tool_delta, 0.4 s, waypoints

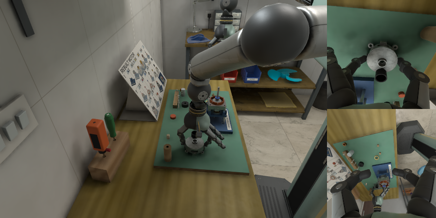R 273 380 971, -5 98 -17, 97 0 -25, 46, tips 0 -32 129, 23 103 129, 0 31 130, -23 103 129. L 102 570 574, 0 100 0, -99 0 13, 69, tips 0 46 145, 23 -102 129, 0 -41 146, -23 -102 129. Base. Camera 1459, -2 58 82, 100 4 0

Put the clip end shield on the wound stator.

R500501500t500499499i500500500m500500500r500500500 L500500500500500499482t500480497i500509507m500528494r500509507 B499501500
